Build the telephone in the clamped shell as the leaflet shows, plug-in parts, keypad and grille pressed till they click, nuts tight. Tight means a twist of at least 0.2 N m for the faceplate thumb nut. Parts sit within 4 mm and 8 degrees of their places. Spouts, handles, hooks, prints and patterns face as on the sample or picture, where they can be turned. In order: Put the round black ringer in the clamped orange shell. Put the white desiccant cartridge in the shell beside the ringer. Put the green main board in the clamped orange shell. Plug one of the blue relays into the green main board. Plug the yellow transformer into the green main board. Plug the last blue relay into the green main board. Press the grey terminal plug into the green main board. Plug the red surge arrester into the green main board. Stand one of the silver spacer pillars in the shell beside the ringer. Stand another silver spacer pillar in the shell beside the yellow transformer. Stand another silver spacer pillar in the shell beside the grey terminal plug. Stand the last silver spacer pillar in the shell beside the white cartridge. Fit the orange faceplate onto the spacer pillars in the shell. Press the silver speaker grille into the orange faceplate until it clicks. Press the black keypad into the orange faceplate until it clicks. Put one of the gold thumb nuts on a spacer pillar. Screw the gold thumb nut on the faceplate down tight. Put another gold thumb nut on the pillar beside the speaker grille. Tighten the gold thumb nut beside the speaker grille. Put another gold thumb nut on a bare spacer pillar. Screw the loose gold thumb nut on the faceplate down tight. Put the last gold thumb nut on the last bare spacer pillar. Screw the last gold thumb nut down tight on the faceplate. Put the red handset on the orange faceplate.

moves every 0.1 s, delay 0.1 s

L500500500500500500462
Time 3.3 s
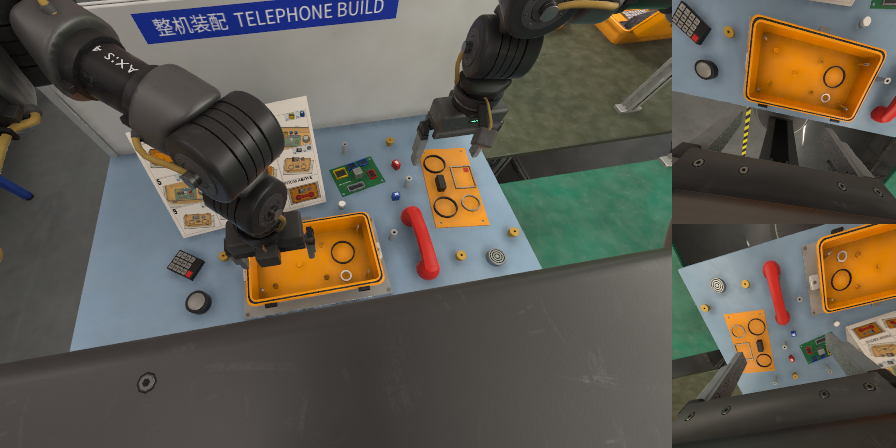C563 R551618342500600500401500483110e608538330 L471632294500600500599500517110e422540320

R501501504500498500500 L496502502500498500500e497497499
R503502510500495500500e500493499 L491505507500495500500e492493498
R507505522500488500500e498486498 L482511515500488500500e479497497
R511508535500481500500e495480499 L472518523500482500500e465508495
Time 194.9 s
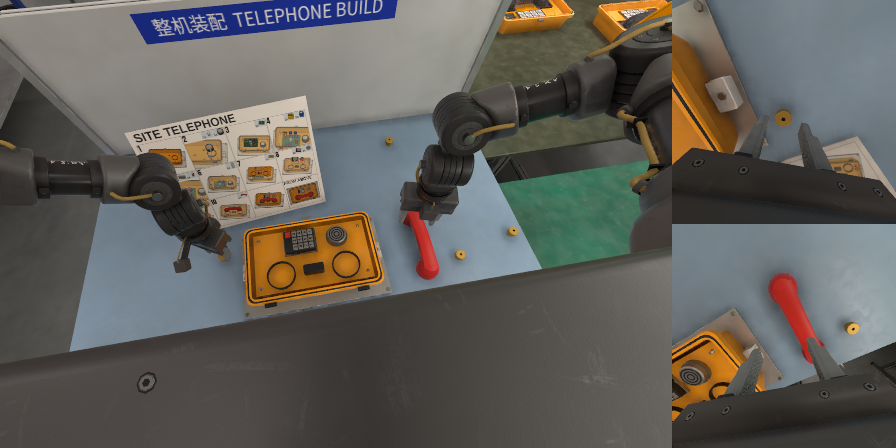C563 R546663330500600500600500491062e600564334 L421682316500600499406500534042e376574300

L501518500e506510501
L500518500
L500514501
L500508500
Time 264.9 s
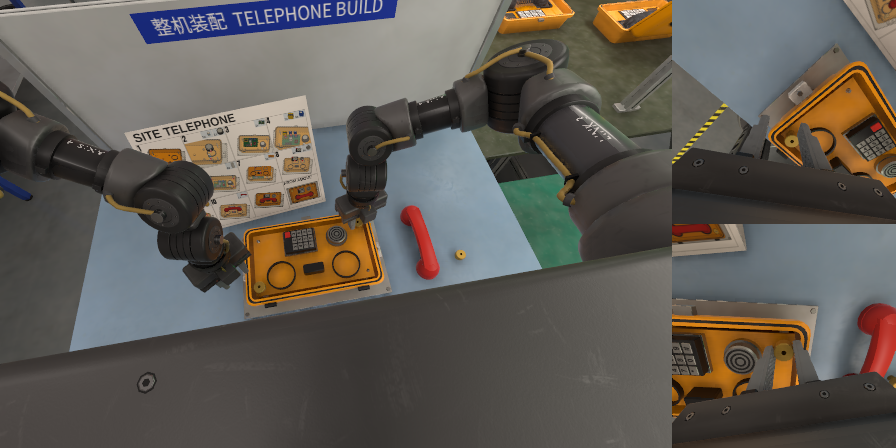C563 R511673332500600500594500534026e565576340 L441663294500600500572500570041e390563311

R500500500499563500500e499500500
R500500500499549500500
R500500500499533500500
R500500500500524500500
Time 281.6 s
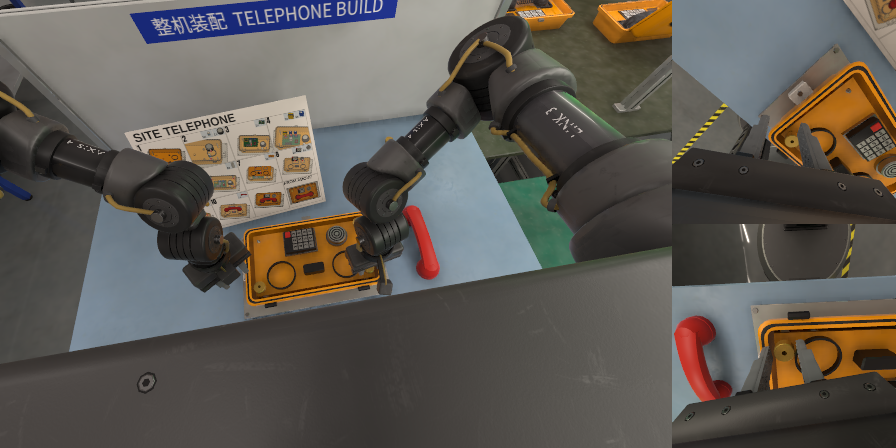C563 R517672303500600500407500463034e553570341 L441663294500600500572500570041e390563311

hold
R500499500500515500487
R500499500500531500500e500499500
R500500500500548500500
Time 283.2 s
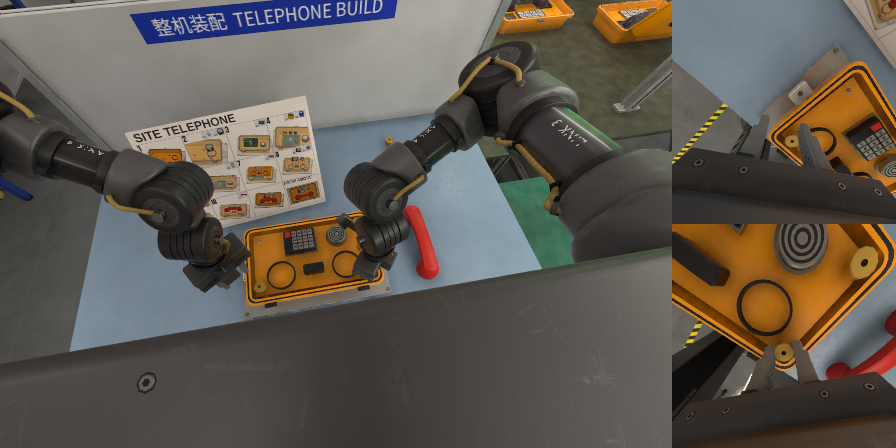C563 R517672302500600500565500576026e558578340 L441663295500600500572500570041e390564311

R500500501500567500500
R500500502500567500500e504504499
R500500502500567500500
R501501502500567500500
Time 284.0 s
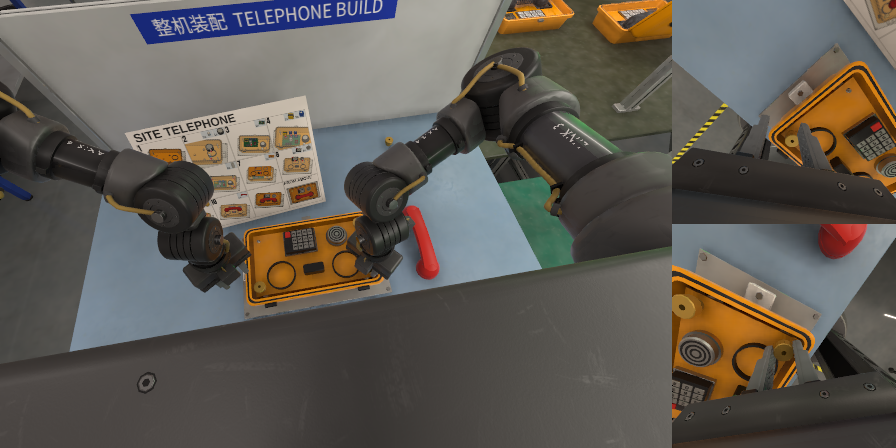C563 R517672302499600500570500428026e559579339 L441663295500600500572500570041e390564311

R501500501500567499500
R502501501500567499500
R502500501500565500500e497496500
R502500501500556500500e495491502
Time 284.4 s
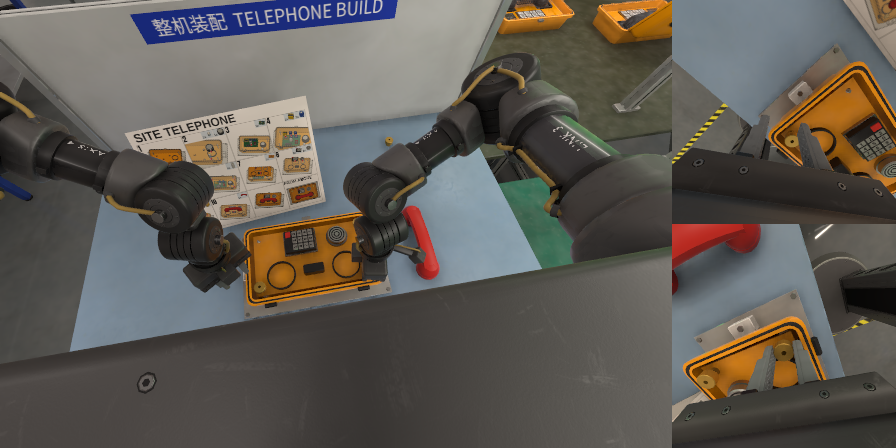C563 R517672302500600500478500403026e560581339 L441663295500600500572500570041e390564311

R502500501500545499500
R501500500500526499500
R501500500500511500500
hold
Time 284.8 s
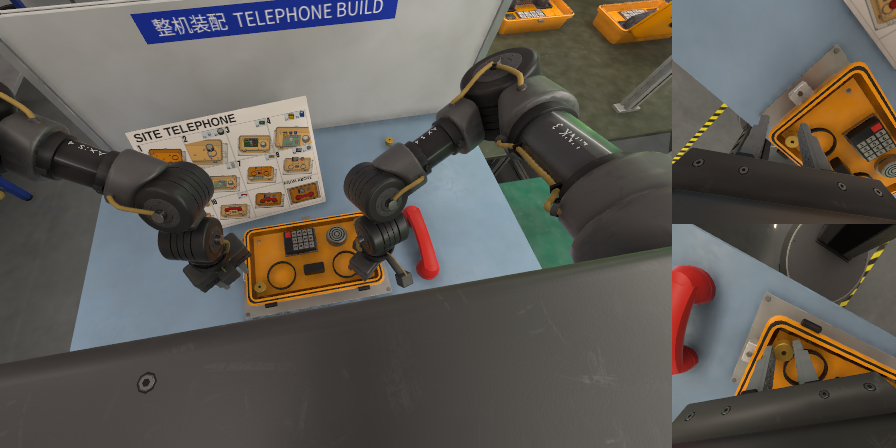C563 R517672302500600500432500426026e559579339 L441663294500600500572500570041e390564311

hold
R500500500500500500500
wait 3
R501500500500488500510
R501500500500473500508
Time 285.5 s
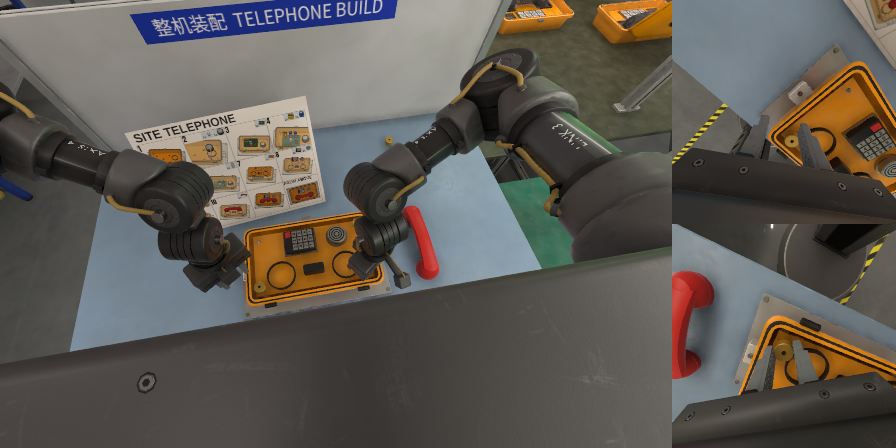C563 R516672302500600500432500426026e559579339 L441663294500600500572500570041e390564311

R501500500500455500500
R501500500500443500500
R500500500500436500500e494492502
R500500500500434500500
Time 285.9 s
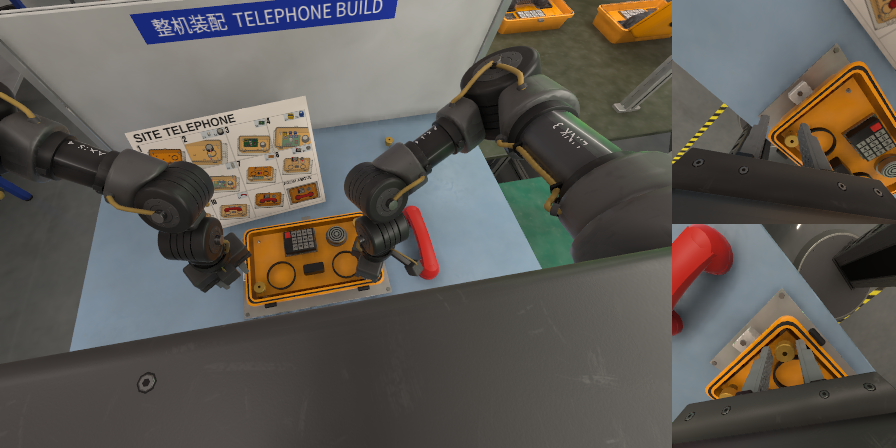C563 R517672302500600500477500403034e559579339 L441663294500600500572500570041e390564311

R499500500500433500500
R500500500500433500500
R500500500500433500500e494493502
R501500500500433500500
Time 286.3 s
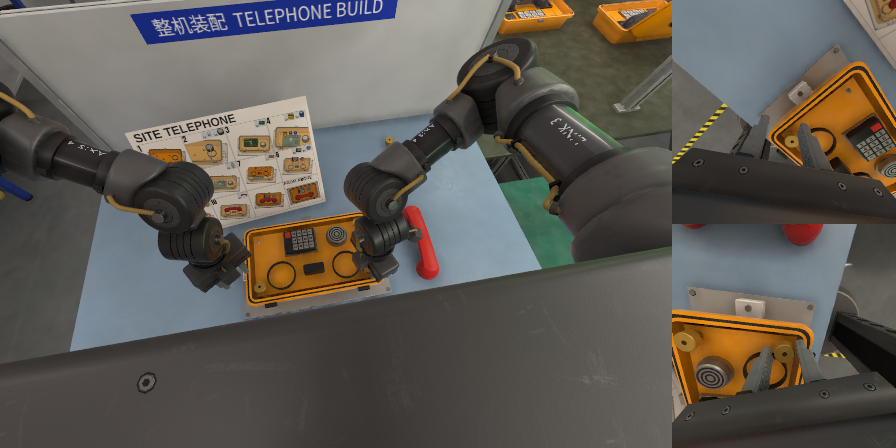C563 R517673303500600500569500427034e557575340 L441663294500600500572500570041e390564311

R500499500500433500500
R500499500500433500500
R500500500500434500500e494493501
R500500500500434500500
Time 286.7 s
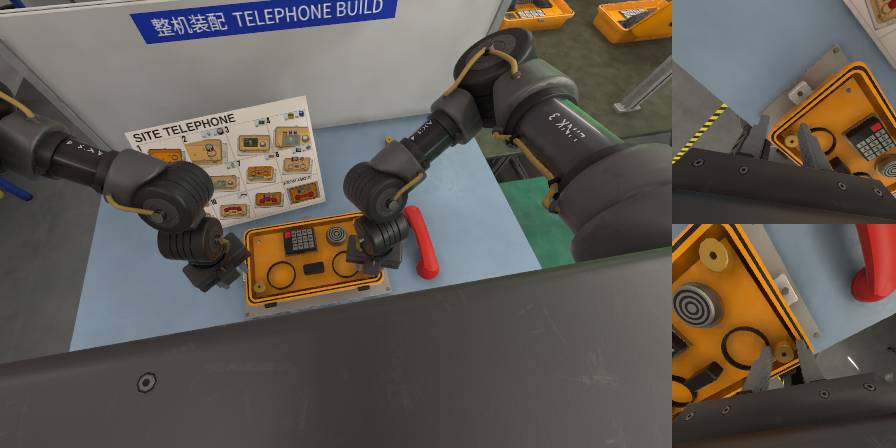C563 R517672303500600500600500507034e555573341 L441663294500600500572500570041e390564311

R500500500500433500500
R500500499500433500500e501500501
R500500499500433500500e504504500
R500500500500434500500
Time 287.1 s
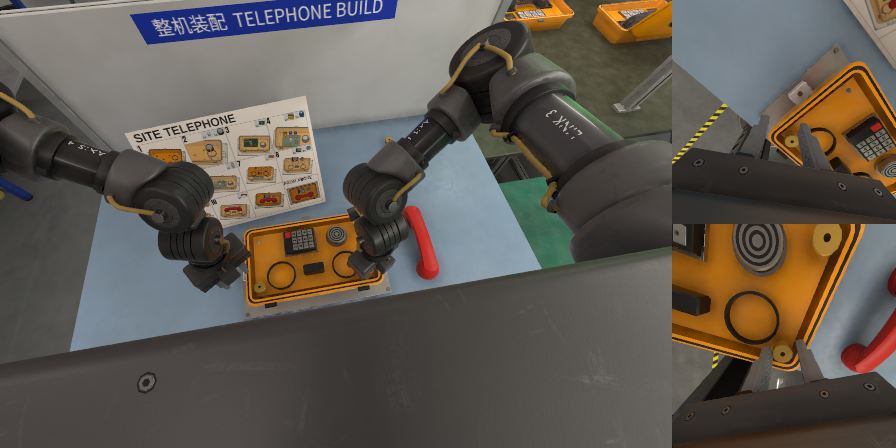C563 R517673302500600500566499575034e553572341 L441663294500600500572500570041e390564311

R500500500500433500500
R500500500500433500500
R500499500499434500500
R500499500499433500500e504503499
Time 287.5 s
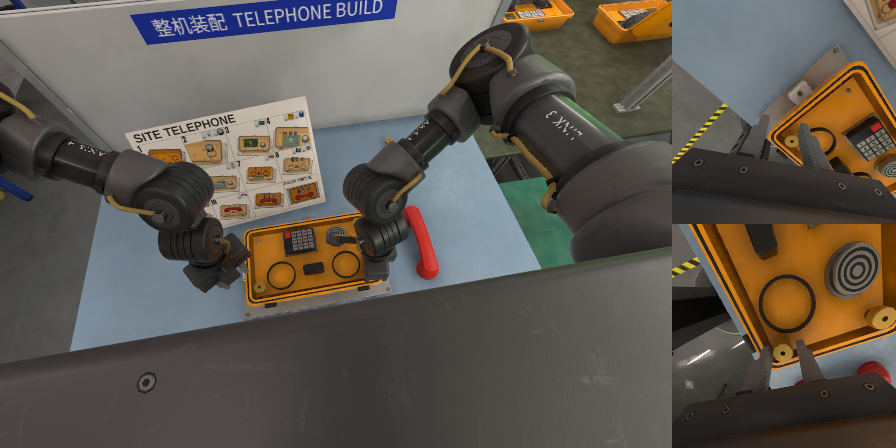C563 R517673302500600501473499596034e553572341 L441663294500600500572500570041e390564311

R500500500500433500500
R500500500500434500500
R501500500500434500500
R500500500500436500500
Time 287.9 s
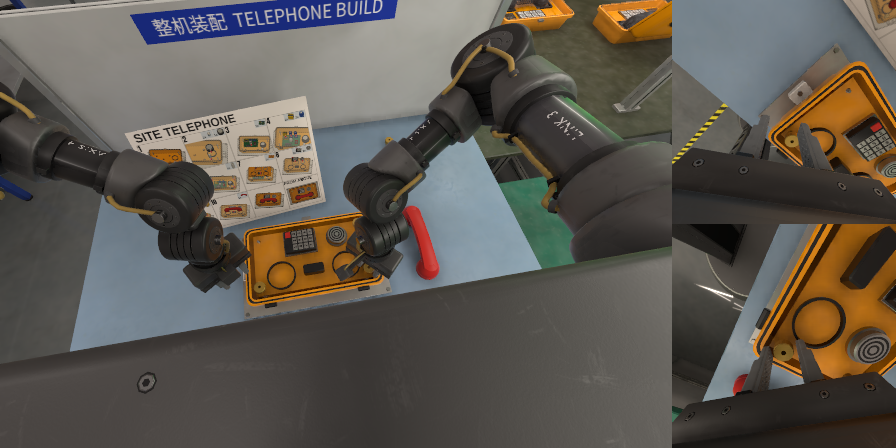C563 R517672303500600500408500540034e553572341 L441663294500600500572500570041e390564311

R500500499500445500500
R500500500500459500500e495494501
R500500500500476500500
hold
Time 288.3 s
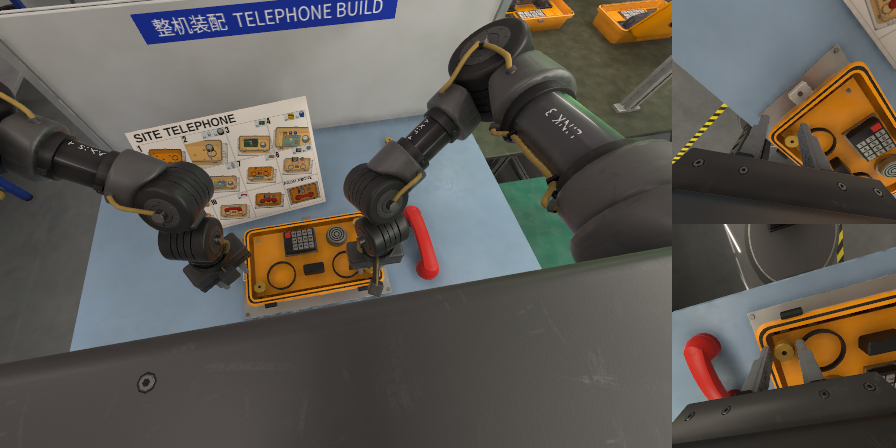C563 R517673302500600500403500474034e552570341 L441663294500600500572500570041e390564311

hold
hold
R500500500500514500487
R500500500500529500500
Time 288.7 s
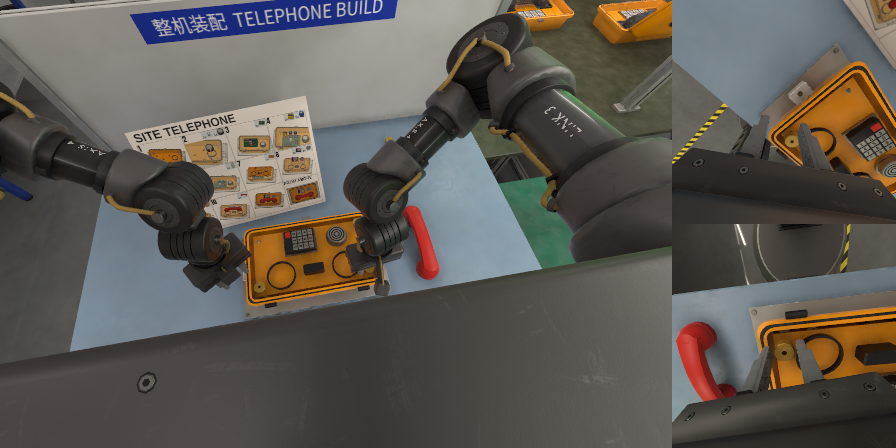C563 R517672302500600500404500471034e552570341 L441663294500600500572500570041e390564311

R500500500500546500500
R501500500500558500500
R501500500500564500500e505504500
R501500500500566500500
